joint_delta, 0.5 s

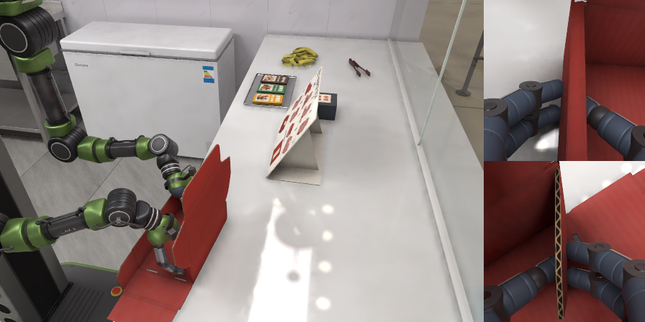R joints -20 2 102 3 -54 132, 591 -90 821, 46 -30 -84, -56 -83 -2, 0, tips 0 -8 143, 12 8 145, -12 7 142. L joints 1 -4 105 52 -67 57, 593 136 832, 75 -10 -65, -12 -99 1, 5, tips 0 14 144, 12 -8 146, -12 -9 144. Torso joints 586. Base. Camera 905 -691 1661, -18 78 -60, 98 22 -1

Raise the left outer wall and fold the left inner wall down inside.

R501500490501506499500t500508497i500494497m500497500 L495493493504527481499t500500500i500499500m500500500 T499 B500500500
